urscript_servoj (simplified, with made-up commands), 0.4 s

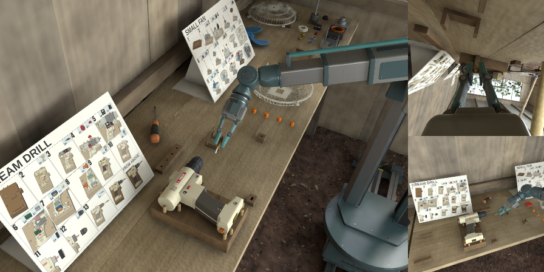R joints 66 76 111 111 55 -62 77, 499 -611 74, 79 -2 -61, -16 96 -23, 11. Torso joints 703. Base. Camera 1345 -275 920, -67 -31 -67, -46 89 5
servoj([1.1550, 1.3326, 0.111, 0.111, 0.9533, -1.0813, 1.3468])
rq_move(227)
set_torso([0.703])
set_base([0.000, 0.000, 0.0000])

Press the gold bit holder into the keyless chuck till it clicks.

servoj([1.1446, 1.2869, 0.130, 0.130, 1.2160, -1.0705, 1.4752])
rq_move(254)
